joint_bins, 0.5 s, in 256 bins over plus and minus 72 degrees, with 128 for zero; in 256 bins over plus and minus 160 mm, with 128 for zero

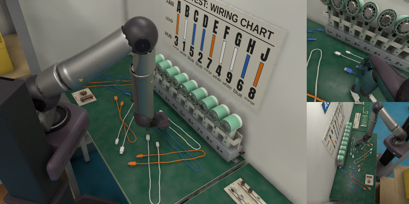R joints 69 60 7 118 -47 -35 27, 351 -290 33, 22 26 -94, 77 -64 0, 15, tips 17 26 107, 17 68 108, 6 43 74, -10 40 66, -22 39 60. Torso joints 780. Base. Camera -459 -472 901, 73 17 -66, 24 -97 1

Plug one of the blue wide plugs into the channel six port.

126 129 128 128 132 127 126 42 128 128 128 128 128 128 128 128 128 128 128 128 128 128 128 128 128 128 128
